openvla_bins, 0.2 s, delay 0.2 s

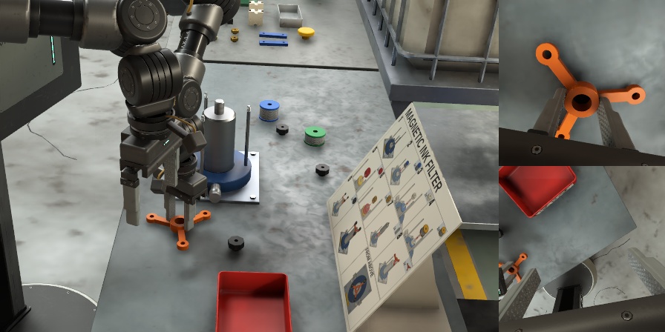R -152 49 1163, -5 85 53, -39 47 -79, 110. L -146 112 1551, -5 84 53, -79 -36 50, 40. Base. Camera 947, 5 -85 -53

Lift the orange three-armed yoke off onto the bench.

128 128 128 128 128 128 255 128 128 128 128 128 128 71 128 128 128
